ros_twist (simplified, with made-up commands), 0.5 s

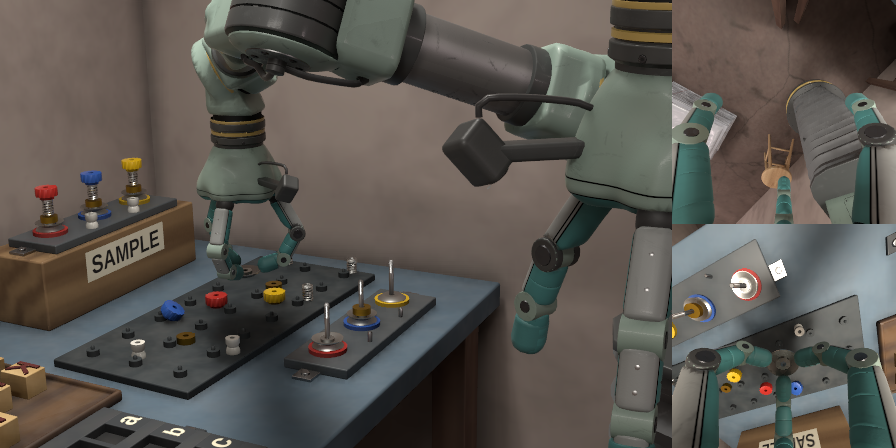R 274 -593 97, 0 -1 -100, 89 -46 1, 28, tips 0 -23 132, 19 10 132, -19 11 132. L 444 86 258, 0 0 -100, 0 -100 0, 142, tips 0 82 147, 71 -41 147, -71 -41 147. Base. Camera 826 362 468, -56 -78 -28, -81 59 -2

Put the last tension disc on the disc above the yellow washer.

right_twist: {linear: {x: -0.244, y: -0.001, z: -0.001}, angular: {x: -0.02, y: 0.00, z: 0.43}}
right_gripper: {position: 0.013}
right_thumb: {thumb_x: 0.000, thumb_y: 0.000, thumb_z: 0.000}
right_index: {index_x: 0.000, index_y: 0.000, index_z: 0.000}
right_middle: {middle_x: 0.000, middle_y: 0.000, middle_z: 0.000}
left_twist: {linear: {x: 0.000, y: 0.000, z: 0.000}, angular: {x: 0.00, y: 0.00, z: 0.00}}
left_gripper: {position: 0.142}
left_thumb: {thumb_x: 0.000, thumb_y: 0.000, thumb_z: 0.000}
left_index: {index_x: 0.000, index_y: 0.000, index_z: 0.000}
left_middle: {middle_x: 0.000, middle_y: 0.000, middle_z: 0.000}
cmd_vel: {linear: {x: 0.000, y: 0.000}, angular: {z: 0.000}}
